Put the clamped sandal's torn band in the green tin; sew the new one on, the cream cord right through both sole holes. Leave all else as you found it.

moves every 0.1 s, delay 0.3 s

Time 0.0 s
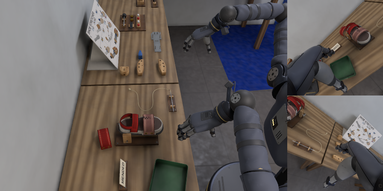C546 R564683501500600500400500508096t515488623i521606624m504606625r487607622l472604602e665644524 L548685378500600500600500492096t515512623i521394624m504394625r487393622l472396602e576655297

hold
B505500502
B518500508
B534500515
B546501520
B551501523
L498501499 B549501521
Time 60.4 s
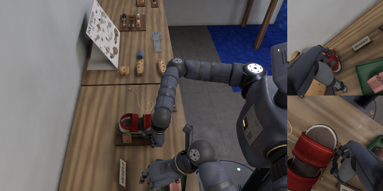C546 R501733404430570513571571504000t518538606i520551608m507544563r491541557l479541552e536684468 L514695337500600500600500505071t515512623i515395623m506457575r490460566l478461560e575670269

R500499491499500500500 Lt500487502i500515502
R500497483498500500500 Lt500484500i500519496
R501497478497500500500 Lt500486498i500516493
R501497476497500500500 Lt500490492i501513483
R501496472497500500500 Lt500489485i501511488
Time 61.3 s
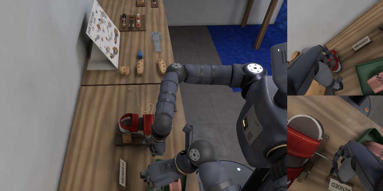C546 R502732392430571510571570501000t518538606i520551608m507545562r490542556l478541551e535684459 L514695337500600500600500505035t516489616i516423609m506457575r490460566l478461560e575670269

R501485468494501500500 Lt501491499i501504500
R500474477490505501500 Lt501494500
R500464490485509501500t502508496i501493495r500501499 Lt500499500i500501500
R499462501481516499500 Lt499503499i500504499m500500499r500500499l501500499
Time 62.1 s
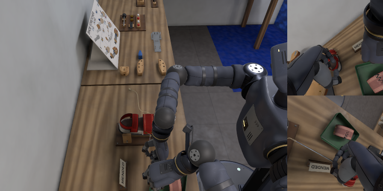C546 R503713371431573498568564464000t518538606i519551608m507545562r490543556l478542551e534680450 L514695337500600500600500505011t517473606i518437607m506457574r490460566l479461559e576669269

R497486512480529490500e503509524 Lt500497500i500502500m500500499r501500499l500500499
R497486511480529490500e504508524 Lt500500501i499497501m500500501r500500501l500500501
R497486511480529490500e505509524 Lm500500501
R498488512480530491500e507512527
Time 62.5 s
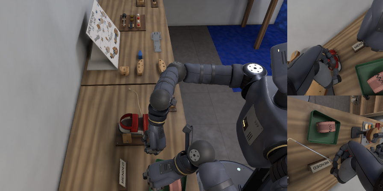C546 R502706375442582501552538423000t518538606i519551608m507545562r490543556l478542551e535683460 L514696337500600500600500505007t517470605i518439607m506457573r490460565l479460559e576669269

R500492514480530493500e509514529
R503497516481531497500
R505502517483532501500
R506505517483532502500
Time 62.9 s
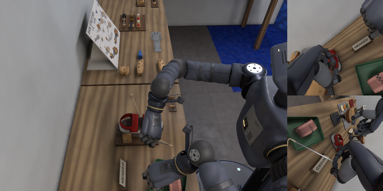C546 R501700380455589499516507402000t518538606i519551608m507545562r490543556l478542551e537687471 L514696337500600500600500505008t517469606i518437607m506457574r490460566l478461559e576669269

R506505516483532502500
R506505517483533502500
R506505517482533502500 L500500502
R506507518480532501500 L499503514502500500500
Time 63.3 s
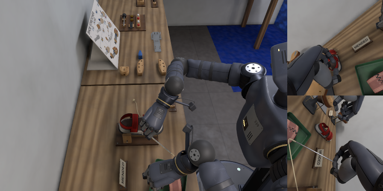C546 R503701387454589496471480406000t518538606i519551608m507545562r490543556l478542551e541694483 L514695337500600500600500505008t517469606i518437607m506457574r490460566l478461559e576669269

R505510519479530501500 L498506528504500500500
R504514521477527500500 L496508540506500500500
R504516521475524500500 L496509546507500500500
R504515518477520500500 L496511549507500500500
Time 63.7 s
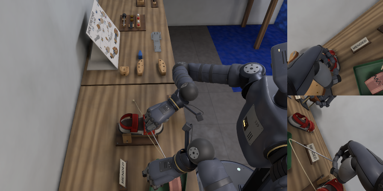C546 R505704395450587494434458439000t518538606i519551608m507545562r490543556l478542551e545704486 L514696341500600502600500506008t517469606i518437607m506457574r490460566l478461559e574668270

R503513515481517501500 L496510548507500501500
R502509511486512501500 L496509540506500501500
R502506506491508500500e507510501 L497506529505500500500
R501503502 L499503515
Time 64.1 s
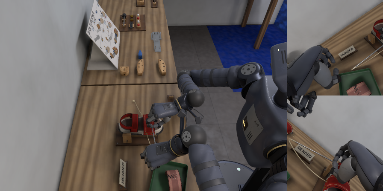C546 R507710402447583482420444480000t518538606i519551608m507545562r490543556l478542551e553719489 L511700361500599512600499505008t517469606i518437607m506457574r490460566l478461559e562669279

hold
R500500500 L501500500
hold
R500500500500501500500 L500500500
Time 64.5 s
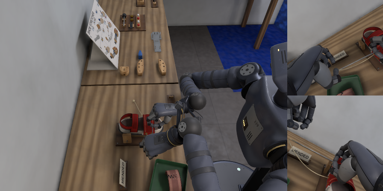C546 R507712405445580478418443495000t518538606i519551608m507545562r490543556l478542551e557724489 L510703372500599517600499505008t517469606i518437607m506457574r490460566l478461559e555670287

hold
R500500500500500500500
hold
hold
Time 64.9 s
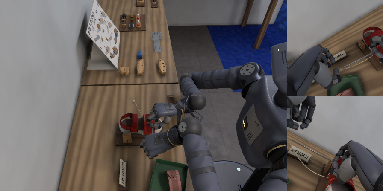C546 R507712405445580478418443496000t518538606i519551608m507545562r490543556l478542551e557724489 L510703372500599517600500505008t517469606i518437607m506457574r490460566l478461559e555670287

L499510502
L499519504501501501500e499508500
L499521504e500507498
L499516503
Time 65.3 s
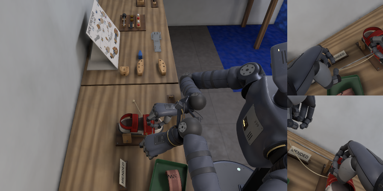C546 R507712405445580478418443495000t518538606i519551608m507545562r490543556l478542551e557724489 L510703372499599517600500505008t517469606i518437607m506457574r490460566l478461559e555670287

L500512502
L501510502
L500506501
hold
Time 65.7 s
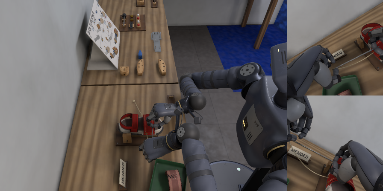C546 R507712405445581478418443495000t518538606i519551608m507545562r490543556l478542551e557724489 L510711373499598518600500504008t517469606i518437607m506457574r490460566l478461559e554673287

L500500500
hold
Lt500496500i500504500
hold
L500501500500501499500t500496500i501505500
Li501505500
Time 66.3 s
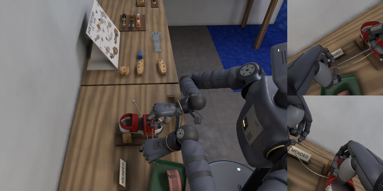C546 R507712405445580478418443495000t518538606i519551608m507545562r490543556l478542551e557724489 L510713374499598518600500504008t517469606i518437607m506457574r490460566l478461559e554674287

L500500499t500498500i501505500
Lt500498500i500505500
Lt500498500i500505500
Lt500497500
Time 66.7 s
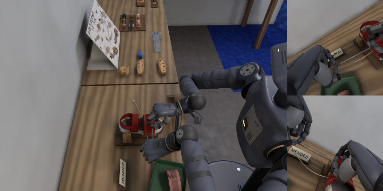C546 R507712405445580478418443495000t518538606i519551608m507545562r490543556l478542551e557724489 L510713374500598518600499504000t518465606i519442608m506457574r490460566l478461559e554675287

hold
Lt500500499i500502499
Lt501497497i501505496m500500498r500500498l501500498
Lt501494496i502508495m500500497r500500497
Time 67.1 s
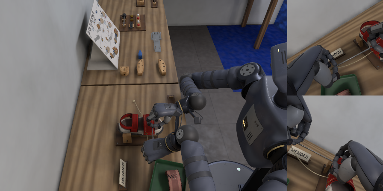C546 R507712405445580478418443495000t518538606i519551608m507545562r490543556l478542551e557724489 L510713373500598518600500504000t517462607i519447608m506457574r490460566l478461559e554675287

Lm500500497r500500497l501500497
Li500506497m500500497r500500497
Lm500500497r500500497l500500498
Lt501493497i500507495m500500497r500500497l500500498
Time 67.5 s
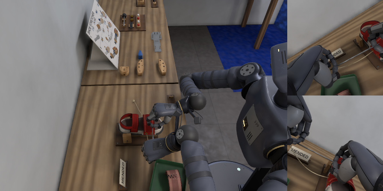C546 R507712405445581478418443495000t518538606i519551608m507545562r490543556l478542551e557724489 L510713373500598518600500504000t518462605i521449608m506457572r490460563l479460557e554675287

Lt501492497m500500497r500500497l500500498
hold
Lm500500497r500499498l500499498
Rt502506497i501495496
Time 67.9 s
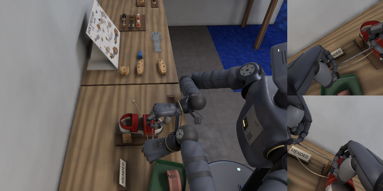C546 R507712405445581478418443495000t518538606i519551608m507545562r490543556l478542551e557724489 L510713373500598518600500504000t518462605i519449608m506456568r490460560l479460555e554674287

Rt500502499i500498499
Rt500499500i500501500 Li501508495m500499498r500499499l500499498
Rt500498500i500502500
Rt500496500i499504500
Rt500495500i499505500 Li497509493m500499499r499499499
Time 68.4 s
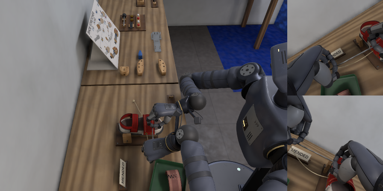C546 R507712405445580478418443495000t518538606i519551608m507545562r490543556l478542551e557724489 L510713373500598518600500504000t517461606i519449608m506456565r490459558l478459552e554674287

Rt500491501i499511500m500499505r500498504l500499504
Rt500496501i499509500m500498507r500499503l500499503
Rt500499500m500499508r500498506l501498506
Ri500501500m499500506r500499504l500500503 Lt504493496r500499499
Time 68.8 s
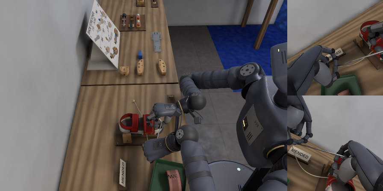C546 R507712405445580478418443495001t518534606i519555608m507545562r490543556l478542551e557724489 L510713373500598518600499504000t517461606i523450608m506455563r490458557l478459551e554675287

Rm499500504l500500503
Rm500500503r500500502
Rr500500502l501500502
Rr500500502
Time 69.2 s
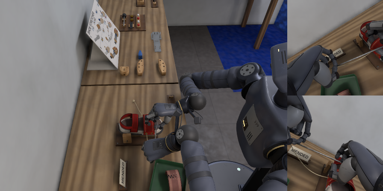C546 R507712405445580478418443495008t518531606i518564608m507543571r490540562l478540556e557724489 L510713373500598518600500504000t516461606i521449608m506455562r490458556l478459551e554674287

R501499501r500500502
R504494506r500500502l500499501
R507489513500500499500
R504488522503501496500
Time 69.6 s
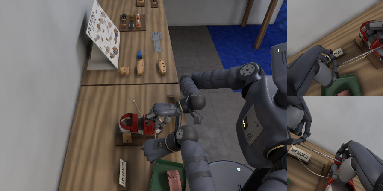C546 R507712405445580478418443495008t518531606i518563608m507543574r490540564l479540558e557724489 L510713373500598518600500504000t517461606i521449608m506455562r490457556l478459551e554675287

R499490530505503493500
R495495537507504491500
R493500543508505489500e509480526 L501501499
R494509544508504490500 L508506495499499501500
